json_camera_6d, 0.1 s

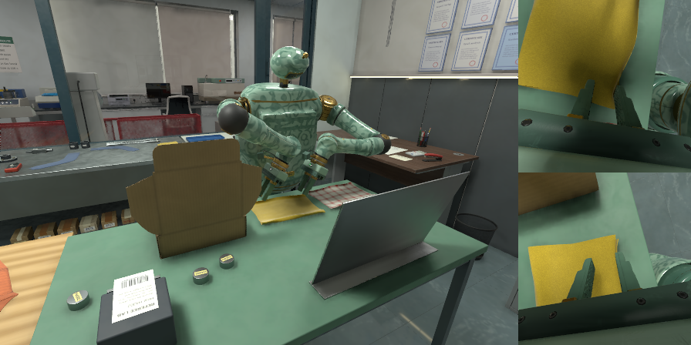R 12 88 1009, -49 87 9, -40 -32 86, 32. L 181 73 1069, -44 89 13, -38 -32 87, 30. Base. Camera 475, 1 -94 -34
{"right": {"position": [0.012, 0.088, 1.009], "rotation": [-0.775, -0.379, -0.505, -0.403, -0.319, 0.858], "gripper": 0.032}, "left": {"position": [0.181, 0.073, 1.069], "rotation": [-0.814, -0.334, -0.475, -0.377, -0.318, 0.870], "gripper": 0.030}, "base": [0.000, 0.000, 0.000]}

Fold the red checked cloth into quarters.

{"right": {"position": [0.030, 0.066, 0.986], "rotation": [-0.728, -0.340, -0.595, -0.505, -0.319, 0.802], "gripper": 0.034}, "left": {"position": [0.208, 0.056, 1.041], "rotation": [-0.867, -0.310, -0.390, -0.294, -0.314, 0.903], "gripper": 0.033}, "base": [0.000, 0.000, 0.000]}
